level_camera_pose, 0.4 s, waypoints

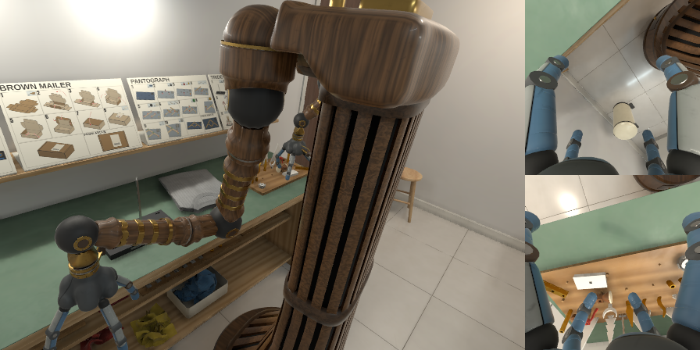R 226 691 1508, -5 100 8, -98 -7 20, 182, tips 0 -142 158, 140 0 161, 0 60 179, -59 0 179. L -360 723 518, 0 100 0, 56 0 83, 195, tips 0 110 179, 110 0 179, 0 -110 179, -110 0 179. Base. Camera 791, 4 45 89, 100 -10 0
R556673627495600508402493520182t500500500i500500500m500500500r500500500 L410681379500600500556500583195t500500500i500500500m500500500r500500500 B500500500

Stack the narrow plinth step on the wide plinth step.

R569682638493599508401493511181t500499500
